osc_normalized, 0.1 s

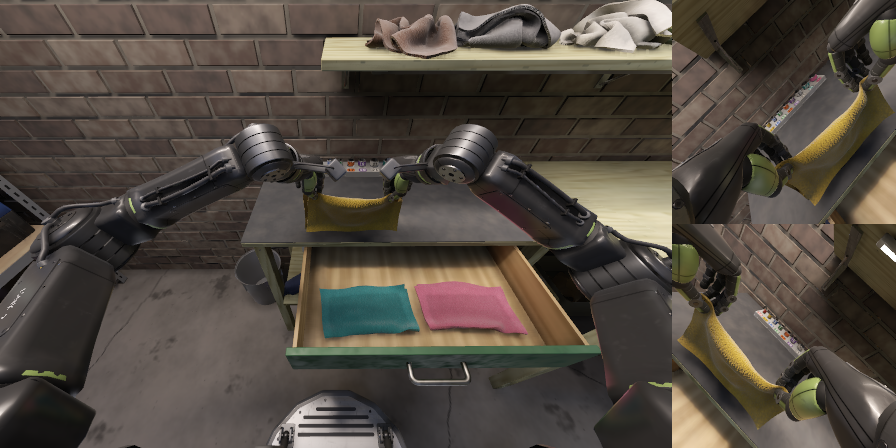R 528 -133 946, 16 5 -99, 95 26 17, 1, tips 17 42 122, 20 59 126, 4 58 125, -13 52 122, -28 54 109. L 532 51 948, 18 -4 -98, -94 28 -18, 1, tips 17 -45 121, 21 -61 125, 4 -61 125, -13 -56 122, -28 -57 109. Base. Head 0 45. Camera 104 0 1279, 70 0 -71, 0 -100 0

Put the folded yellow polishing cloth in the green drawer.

[-0.036, -0.048, 0.000, 0.000, 0.000, 0.000, 1.00, 0.000, 0.000, 0.000, 0.000, 0.000, 0.000, 0.000, 0.000, 0.000, 0.000, 0.000, 0.000, 0.000, 0.000, 0.000, -0.035, -0.051, -0.003, -0.007, -0.008, 0.000, 1.00, 0.000, 0.000, 0.000, 0.000, 0.000, 0.000, 0.000, 0.000, 0.000, 0.000, 0.000, 0.000, 0.000, 0.000, 0.000, 0.000, 0.000, 0.000, 0.000, 0.000]
